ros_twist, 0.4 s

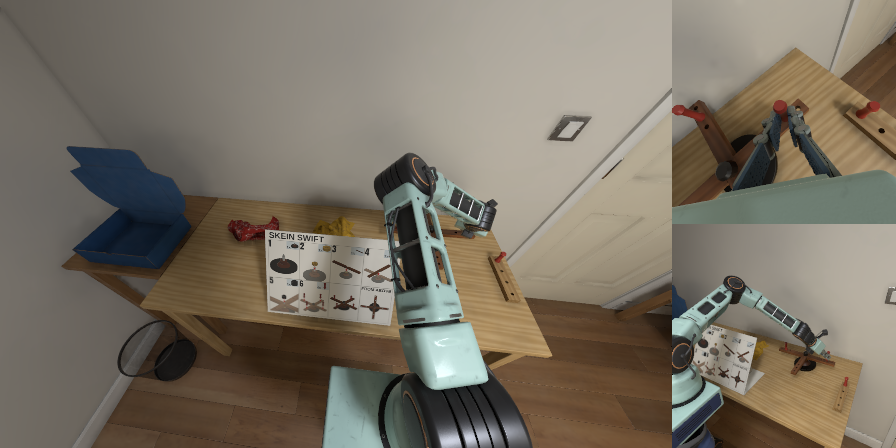R 662 -309 115, 58 -33 -75, -48 -87 1, 14. Base. Camera 0 144 779, 68 8 -73, 11 -99 0

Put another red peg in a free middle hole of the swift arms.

twist: {linear: {x: -0.001, y: 0.000, z: -0.029}, angular: {x: 0.00, y: 0.00, z: 0.00}}
gripper: {position: 0.000}
cmd_vel: {linear: {x: 0.000, y: 0.000}, angular: {z: 0.000}}
